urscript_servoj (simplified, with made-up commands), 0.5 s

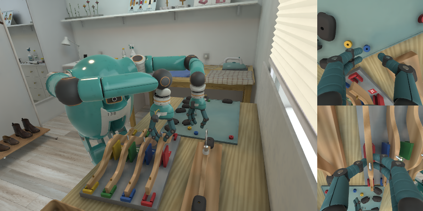R joints 114 42 -78 80 -82 94 34, 545 -68 147, -3 -7 -100, -88 -48 6, 7, tips 0 -13 144, 12 11 146, -12 11 146. L joints 92 67 -68 101 -92 85 47, 519 219 73, 3 -2 -100, 99 -12 3, 35, tips 0 27 146, 12 -25 147, -12 -26 146. Torso joints 424. Base. Camera 1004 -512 563, -66 63 -40, 71 70 -7
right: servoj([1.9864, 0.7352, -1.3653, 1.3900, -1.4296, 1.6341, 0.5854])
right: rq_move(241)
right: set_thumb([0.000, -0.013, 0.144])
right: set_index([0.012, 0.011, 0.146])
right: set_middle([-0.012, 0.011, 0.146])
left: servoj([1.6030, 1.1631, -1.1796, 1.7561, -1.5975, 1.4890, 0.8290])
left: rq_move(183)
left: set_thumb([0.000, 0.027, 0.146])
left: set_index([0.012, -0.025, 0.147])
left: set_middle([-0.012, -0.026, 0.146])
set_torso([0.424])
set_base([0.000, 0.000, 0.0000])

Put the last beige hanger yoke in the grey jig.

right: servoj([1.9867, 0.7340, -1.3652, 1.3890, -1.4291, 1.6351, 0.5887])
right: rq_move(255)
right: set_thumb([0.000, 0.022, 0.121])
right: set_index([0.012, -0.019, 0.129])
right: set_middle([-0.012, -0.020, 0.129])
left: servoj([1.6122, 1.1236, -1.1942, 1.7158, -1.6010, 1.5104, 0.8272])
left: rq_move(184)
left: set_middle([-0.012, -0.027, 0.146])
set_base([0.000, 0.000, 0.0001])
